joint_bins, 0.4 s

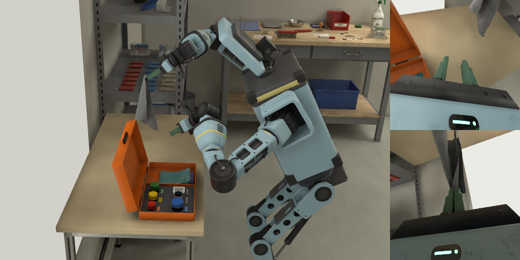R joints 152 24 -102 98 -110 79 82, 618 -92 327, 78 -8 -62, 9 100 -1, 2. L joints 84 42 -51 136 -135 81 43, 492 96 148, 65 -43 -63, -56 -83 -1, 31. Torso joints 392. Base. Camera 379 2057 1052, 1 -91 -41, -100 -3 3

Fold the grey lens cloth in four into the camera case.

130 121 122 123 129 132 139 5 128 128 128 128 128 128 128 72 128 128 128 128
